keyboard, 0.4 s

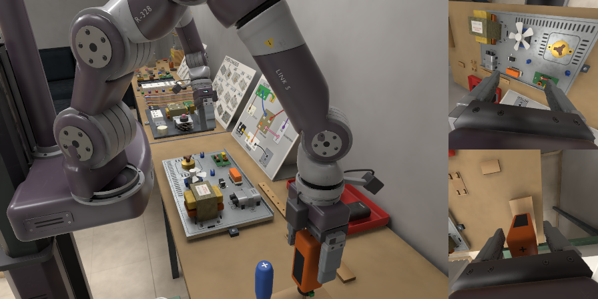R 135 403 398, 0 100 -1, 35 0 -94, 80. L -67 404 981, 13 91 -40, -29 42 86, 94. Base. Camera 568, -1 45 89, 100 3 0

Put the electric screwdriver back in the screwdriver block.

R> r81 s1 z14
